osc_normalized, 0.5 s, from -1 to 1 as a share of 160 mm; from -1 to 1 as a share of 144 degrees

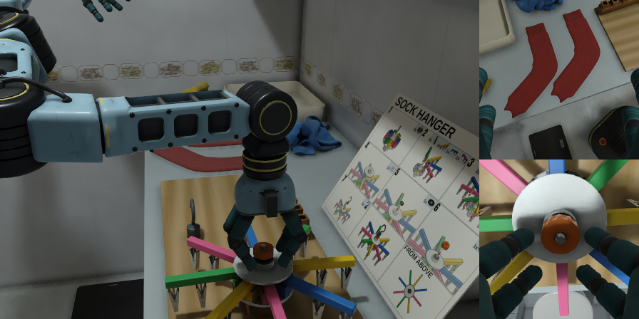R 296 -599 929, 1 -2 -100, 90 -44 2, 40, tips 19 -28 131, 19 28 131, -19 23 130, -19 -23 131. L 386 182 1204, 55 -41 -73, -67 -73 -9, 112, tips 19 66 131, 19 -66 131, -19 -66 131, -19 66 131. Base. Camera -55 -1053 1339, 51 75 -41, 83 -56 0

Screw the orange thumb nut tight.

[0.056, 0.094, -0.007, 0.006, 0.004, 0.000, 0.35, 0.000, 0.000, 0.000, 0.000, 0.000, 0.000, 0.000, 0.007, 0.001, 0.000, -0.008, -0.001, 0.000, 0.000, 0.000, 0.000, 0.000, 0.000, -1.00, 0.000, 0.000, 0.000, 0.000, 0.000, 0.000, 0.000, 0.000, 0.000, 0.000, 0.000, 0.000, 0.000, 0.000, 0.000]
